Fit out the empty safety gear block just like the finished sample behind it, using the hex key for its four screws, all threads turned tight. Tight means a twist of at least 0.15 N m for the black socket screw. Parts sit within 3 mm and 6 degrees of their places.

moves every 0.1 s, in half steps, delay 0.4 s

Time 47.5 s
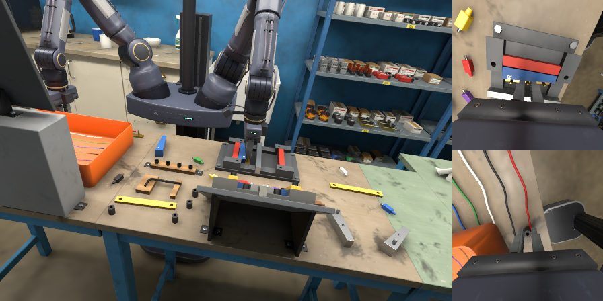C531 R359618475500600500534500594015e362494518 L529614436500600500504500600011e531490481

hold
R502498500
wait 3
R502488502 L500488502
R502474502 L500474502
R500454504 L502456502
R502438502 L508442500500500500522
R518436500500498500500 L530444492500502500500
R540446494 L556456482500504500500
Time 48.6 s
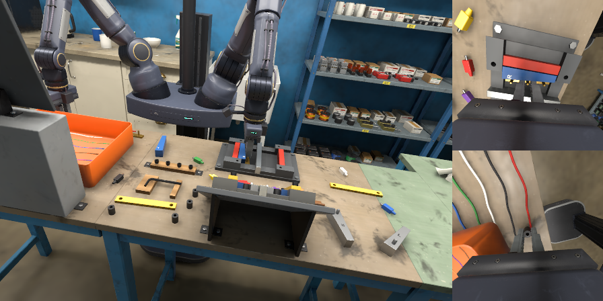C531 R359616475500600500534500594014e364492519 L529612436500600500504500600011e531489483

R576466488500496500500 L586476470500504500500
R606484482500494500500 L610492462500504500500
R624494480500492500500 L624500460500506500500e538528468
R628498480500492498500 L624500460500508500500
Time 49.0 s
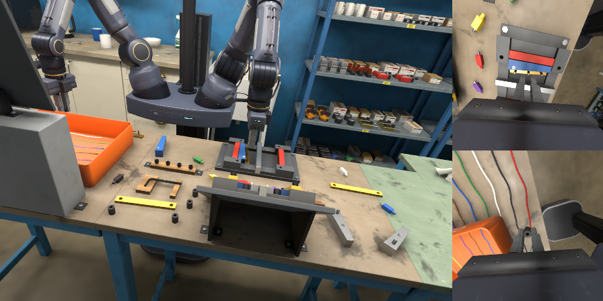C531 R361604475500600500533500594014e371487527 L533601435500600500505500600021e534486490

R628500480500494498500 L624498460500506500500
R630500480500494498500 L624498458498506498500
R630498480500494498500 L622500460498506498500
R630498480500492498500 L624500460500506500500
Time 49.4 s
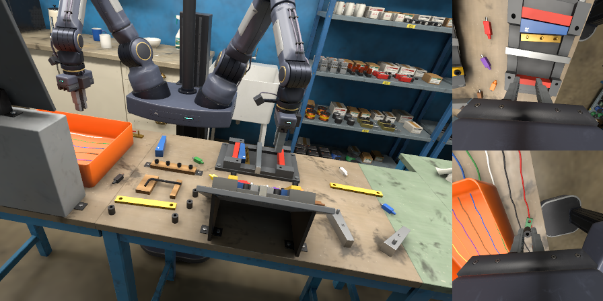C531 R381601471499600500530500596014e373486525 L553599428500600500508500600033e539490486

R632498479500492498500 L626500458500506500500
R630498478500494500500 L620502460498506498500
R630500478500494500500e560526414 L600508468498506498500
R630500480498492498500 L574518476
